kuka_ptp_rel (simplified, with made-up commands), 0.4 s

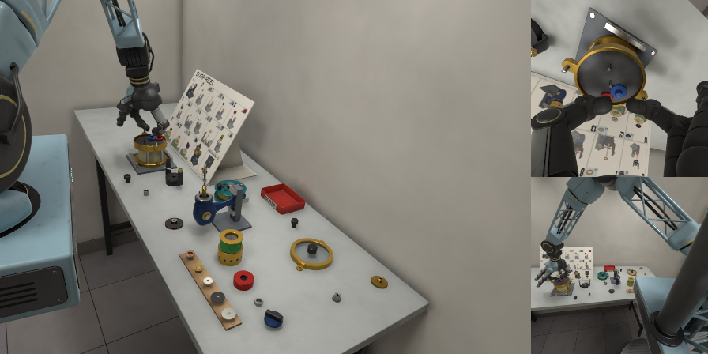R joints -65 51 2 90 -15 27 -45, 410 723 107, 18 16 -97, -55 84 4, 18, tips 0 -22 158, 30 116 164, 0 19 160, -30 120 161. Torso joints 579. Camera 199 -487 603, 43 77 -47, 90 -43 11

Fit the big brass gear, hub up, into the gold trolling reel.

PTP_REL {A1 3.36, A2 -4.59, A3 1.05, A4 4.72, A5 -0.27, A6 -0.32, A7 -2.34}
GRIP(19.0)
SET_index({index_x 0.0, index_y 2.4, index_z -2.6})
SET_ring({ring_x 0.0, ring_y 2.0, ring_z -2.1})
